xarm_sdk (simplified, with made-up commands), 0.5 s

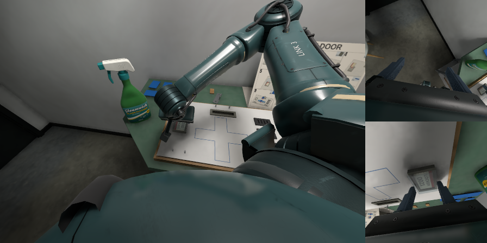R 380 -203 45, 35 -33 -87, 65 76 -3, 55. L 396 302 309, 46 7 -88, 14 -99 -1, 105. Base. Head -31 49. Camera 96 -40 418, 56 -34 -76, -52 -86 0
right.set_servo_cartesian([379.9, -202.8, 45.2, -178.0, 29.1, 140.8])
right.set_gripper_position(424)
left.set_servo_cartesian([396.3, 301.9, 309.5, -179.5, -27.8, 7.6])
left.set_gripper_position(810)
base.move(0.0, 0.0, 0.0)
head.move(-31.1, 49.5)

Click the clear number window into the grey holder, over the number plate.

right.set_servo_cartesian([379.8, -202.8, 41.2, -178.2, 29.2, 140.7])
right.set_gripper_position(540)
left.set_servo_cartesian([396.3, 301.9, 309.4, -179.5, -27.8, 7.6])
base.move(-0.1, 0.0, 0.0)
